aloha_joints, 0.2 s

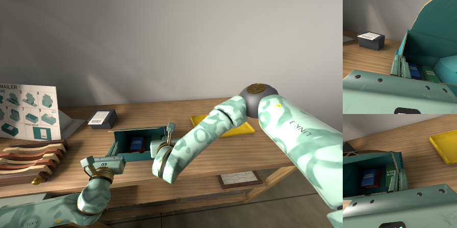R joints 102 13 -118 122 66 -116 162, 494 -43 109, 83 -4 -55, -4 -100 1, 2. L joints 59 50 -97 127 -14 -92 129, 504 170 103, 99 -9 -9, -10 -100 -1, 2. Torso joints 291. Base. Head -10 39. Camera 170 -14 517, 77 -13 -63, -17 -99 0
[1.031, 0.875, -1.689, 2.217, -0.246, -1.613, 2.246, 0.02, 1.778, 0.220, -2.065, 2.126, 1.153, -2.033, 2.826, 0.02, 0.291, 0.000, 0.000, 0.000, -0.168, 0.681]

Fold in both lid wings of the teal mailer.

[1.028, 0.872, -1.685, 2.207, -0.241, -1.622, 2.247, 0.00, 1.773, 0.225, -2.059, 2.124, 1.156, -2.041, 2.825, 0.00, 0.291, 0.000, 0.000, 0.000, -0.168, 0.681]
